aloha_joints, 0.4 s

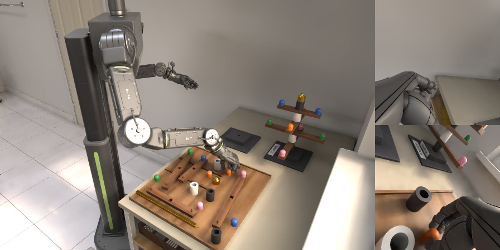R joints 7 38 -31 90 14 -47 40, 485 -286 31, 0 0 -100, 100 -7 0, 15, tips 13 24 104, 21 51 106, 5 53 105, -8 34 51, -17 33 46. L joints -40 14 13 134 21 -36 76, 370 259 200, 61 -61 -51, -63 -76 16, 81, tips 13 10 103, 18 -89 104, 3 -90 105, -11 -90 102, -24 -88 86. Torso joints 877. Base. Camera 257 -1151 742, 5 87 -49, 100 -6 -1
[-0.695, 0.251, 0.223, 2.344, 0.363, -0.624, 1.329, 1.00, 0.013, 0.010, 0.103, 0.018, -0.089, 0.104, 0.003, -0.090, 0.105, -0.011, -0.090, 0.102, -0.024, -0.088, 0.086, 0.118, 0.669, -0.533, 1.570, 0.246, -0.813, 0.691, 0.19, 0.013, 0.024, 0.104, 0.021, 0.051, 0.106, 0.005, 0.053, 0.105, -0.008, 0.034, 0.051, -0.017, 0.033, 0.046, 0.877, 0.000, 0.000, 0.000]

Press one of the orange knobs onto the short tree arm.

[-0.696, 0.250, 0.223, 2.345, 0.363, -0.623, 1.329, 1.00, 0.013, 0.010, 0.103, 0.018, -0.089, 0.104, 0.003, -0.090, 0.105, -0.011, -0.090, 0.102, -0.024, -0.088, 0.086, -0.022, 0.818, -0.423, 1.794, 0.255, -0.926, 0.842, 0.01, 0.015, 0.040, 0.099, 0.019, 0.043, 0.103, 0.005, 0.047, 0.103, -0.008, 0.034, 0.050, -0.017, 0.033, 0.045, 0.877, 0.000, 0.000, 0.000]
